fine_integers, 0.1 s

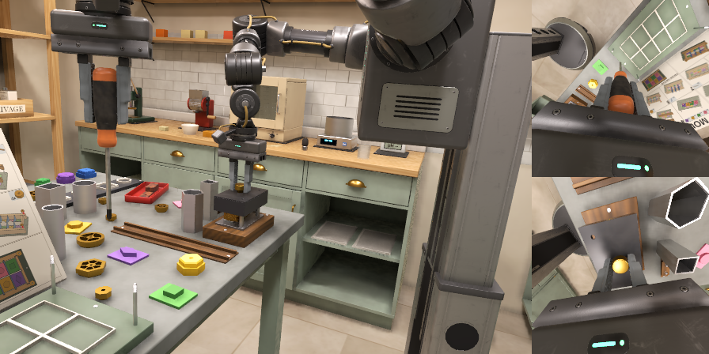R 398 -63 120, -1 0 -100, 98 -20 -1, 27. L 460 400 328, 0 0 -100, 93 37 0, 29. Base. Camera 149 869 388, 19 -95 -24, -97 -21 7
39846,-6347,11967,-24352,-19809,84,2702,46035,40002,32845,-17659,-25946,-22,2885,0,0,0

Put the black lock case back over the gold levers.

39849,-6432,11552,-24346,-19802,83,0,46012,39990,32878,-17657,-25944,-31,21,-4,0,1
